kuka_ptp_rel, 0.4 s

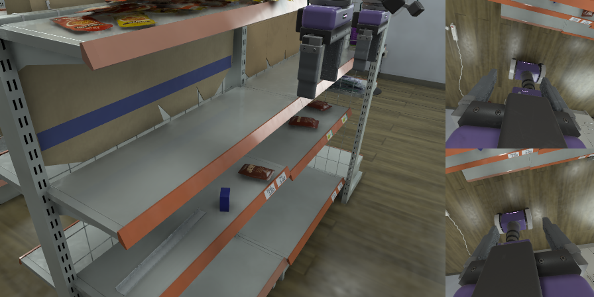R joints -26 22 -18 78 -13 84 11, 466 -167 491, 0 0 -100, 0 -100 0, 94. L joints -20 20 -10 71 -16 93 10, 459 189 537, 0 0 -100, 0 -100 0, 94. Torso joints 192. Camera 272 755 730, 49 -72 -49, -83 -56 1

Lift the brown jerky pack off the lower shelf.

R: PTP_REL {A1 -0.06, A2 -0.03, A3 -0.21, A4 0.89, A5 0.04, A6 -0.87, A7 0.05}
L: PTP_REL {A1 0.21, A2 -0.19, A3 0.16, A4 1.08, A5 -0.07, A6 -0.90, A7 0.19}
SET_torso({t1 -36.3})
